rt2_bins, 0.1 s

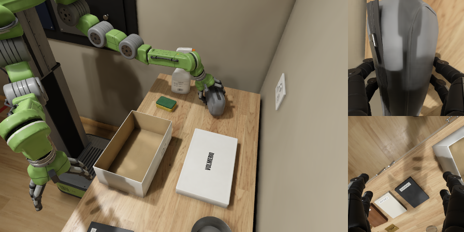R 491 -535 194, 0 0 -100, 56 83 0, 126, tips 18 -74 147, 18 74 147, -18 74 147, -18 -74 147. L 832 177 70, 52 22 -83, -77 -31 -56, 82, tips 18 53 149, 18 -45 148, -18 -45 148, -18 50 148. Camera 874 -745 818, -19 68 -71, 95 30 3

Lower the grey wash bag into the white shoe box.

0 128 128 128 128 128 128 0 128 128 128 128 128 128 128 128 128 128 128 128 128 128 128 128 128 128 126 128 128 128 128 128 128 128 128 128 128 128 128
